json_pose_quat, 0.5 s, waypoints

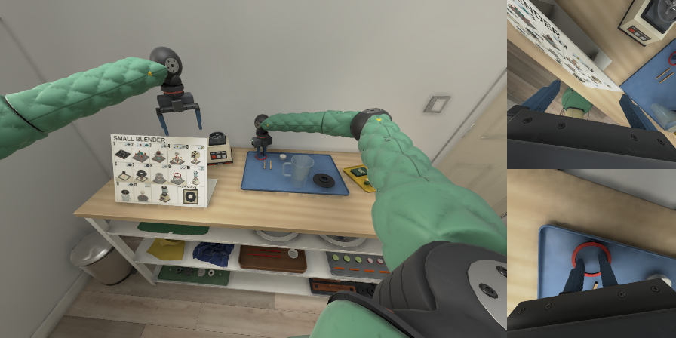R 917 -457 20, 0 0 -100, -2 -100 0, 26. L 799 -56 320, 0 0 -100, 0 -100 0, 110. Base. Camera 146 -41 595, 71 -34 -62, -42 -91 0
{"right": {"position": [0.917, -0.457, 0.020], "rotation": [0.002, -1.000, 0.010, 0.002], "gripper": 0.026}, "left": {"position": [0.799, -0.056, 0.320], "rotation": [0.001, -1.000, 0.000, 0.001], "gripper": 0.110}, "base": [0.000, 0.000, 0.000]}

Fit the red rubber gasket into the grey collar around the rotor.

{"right": {"position": [0.917, -0.457, 0.017], "gripper": 0.039}, "left": {"position": [0.798, -0.057, 0.320], "rotation": [0.001, -1.000, 0.000, -0.001]}}
